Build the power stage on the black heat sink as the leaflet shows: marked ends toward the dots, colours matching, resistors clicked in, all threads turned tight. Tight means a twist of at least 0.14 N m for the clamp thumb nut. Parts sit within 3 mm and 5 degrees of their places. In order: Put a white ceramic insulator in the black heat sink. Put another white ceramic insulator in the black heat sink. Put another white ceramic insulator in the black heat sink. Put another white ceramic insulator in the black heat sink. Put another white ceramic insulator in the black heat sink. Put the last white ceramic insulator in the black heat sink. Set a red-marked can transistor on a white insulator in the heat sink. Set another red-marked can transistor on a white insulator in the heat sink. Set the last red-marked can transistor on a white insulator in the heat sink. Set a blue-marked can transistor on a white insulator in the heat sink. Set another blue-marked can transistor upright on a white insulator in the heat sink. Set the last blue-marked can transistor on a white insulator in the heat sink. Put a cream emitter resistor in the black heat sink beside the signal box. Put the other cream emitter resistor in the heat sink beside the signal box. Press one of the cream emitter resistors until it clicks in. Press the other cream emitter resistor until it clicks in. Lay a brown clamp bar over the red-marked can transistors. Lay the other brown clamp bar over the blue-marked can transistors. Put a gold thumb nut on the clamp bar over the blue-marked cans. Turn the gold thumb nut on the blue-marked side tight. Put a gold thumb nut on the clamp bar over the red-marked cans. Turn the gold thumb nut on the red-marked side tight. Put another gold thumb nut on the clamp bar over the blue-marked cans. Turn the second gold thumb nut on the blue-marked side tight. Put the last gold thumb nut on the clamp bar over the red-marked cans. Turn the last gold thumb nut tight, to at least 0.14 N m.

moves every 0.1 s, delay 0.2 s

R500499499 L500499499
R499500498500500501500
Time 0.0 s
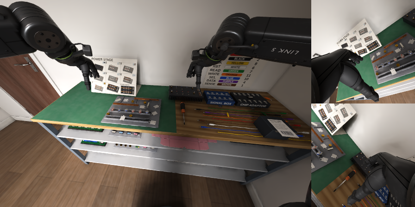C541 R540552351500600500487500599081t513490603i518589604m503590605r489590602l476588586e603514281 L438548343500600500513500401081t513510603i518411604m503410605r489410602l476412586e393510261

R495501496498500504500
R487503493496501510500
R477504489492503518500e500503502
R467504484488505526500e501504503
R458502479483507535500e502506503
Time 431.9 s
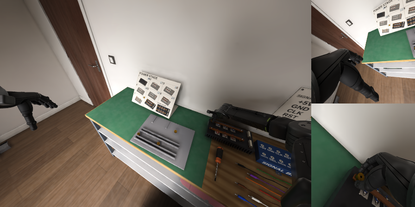C541 R605644375500600500546500589017t513524605i519554605m505553606r492533555l482533550e610566288 L406563311500600500513500401081t513510603i518411604m503410605r489410602l476412586e370543227

Rt500503499i500499500m500498499
Rt501513497i499497498m500495497r500501499l500500499
R500499498t502521494i499494497m500491496r500500498l500500498
R500499498500505500500i499492497m500491496r500500497l501500498
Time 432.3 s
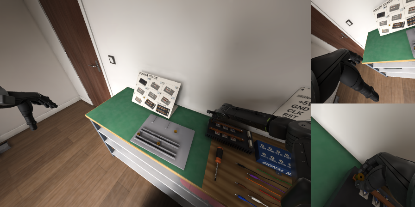C541 R605644375500600500546500589016t513524604i520552606m505552606r492533555l482533550e610565288 L406563311500600500513499401081t513510603i518411604m503410605r489410602l476412586e370543226

R500499499500513500500l501500498
R500499499500521500500t501517494m499491496r500500498l501500498
R500499499500525500500t502517494r500500498l500500498e488501514
R500499499500522499500r500500498l500500498
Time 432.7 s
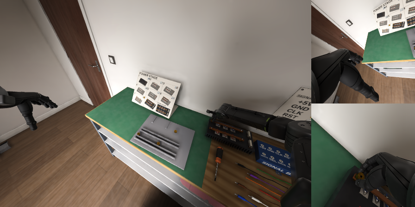C541 R605644375500600500554500584013t512526604i520552605m506551605r492533552l483533548e609566289 L406563311500600500513500401081t513510603i518411604m503410605r489410602l476412586e370543227

Rt504517494r500500498l500500498
Rt506518494r500500498
R501499499500502500500t507519493i498491497m500490496r500501498l500501498
Rt507522491i498490496m500489495
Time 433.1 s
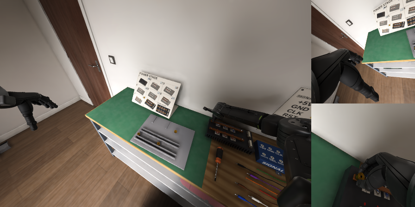C541 R605644375500600500571500571012t510527604i520552605m505551605r492533550l483533545e607566292 L406564311500600500513500401081t513510603i518411604m503410605r489410602l476412586e371543226

Rt507524490i498489496m499488494
R500499499500501500500r499501499l500501499
R500499499500508500500t508524490
R500499499500515500500m500488495
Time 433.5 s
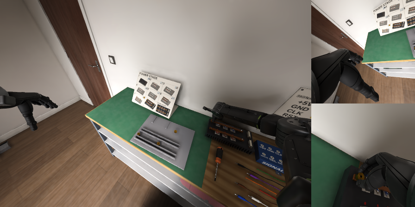C541 R605644375500600500571500570012t510527604i520551605m504550605r492534548l482534543e607566292 L406564311500600500513500401081t513510603i518411604m503410605r489410602l476412586e371543227

R500499499500520500500
R500499500500521500500
R500499501500516500500t508524490i497488495m501492496r500501499l500501500
hold
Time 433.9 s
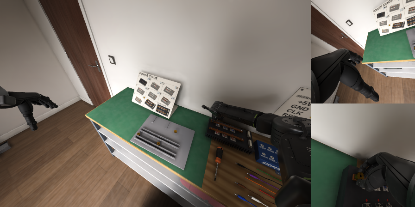C540 R606644375500600500584500555010t510527604i521552605m504547604r491535548l482534543e604568295 L406563311500600500513500401081t513510603i518411604m503410605r489410602l476412586e370543227

Rt510524490i497488495m500493497
R499499500
hold
Rt511525489
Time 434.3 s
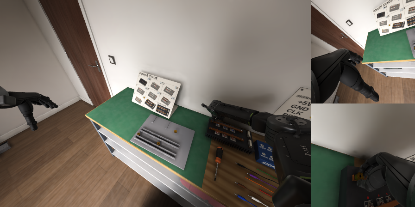C540 R606644375500600500588500548010t509527604i520552605m504548604r491536547l482535543e602568296 L406564311500600500513500401081t513510603i518411604m503410605r489410602l476412586e370543227

Rt506513496i499494498m500496498
R499499501501498500500t500499500i500499500m501500500
R499499501501493500500i500501500m500501500
R499499500500484500500t500499500i500502500m500501500
R499499500500470500500t501499500i500503500m500502500
R499499500500454500500t501498500i500503500m500503500
